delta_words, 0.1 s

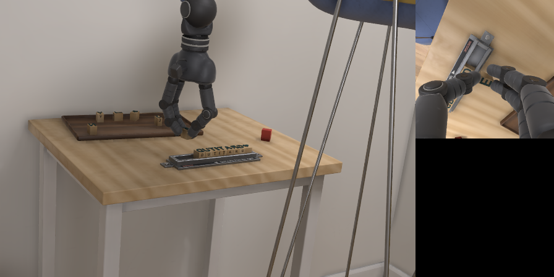R -13 395 1369, -2 100 4, -86 -4 50, 12, tips 0 -18 176, 15 12 176, -15 21 179. Base. Camera 1273, 3 29 96, 100 -9 0

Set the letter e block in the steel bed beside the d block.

R right 13 down 9 near 22 cw 6 close 12t500506498i500501500m500491497 B500500500
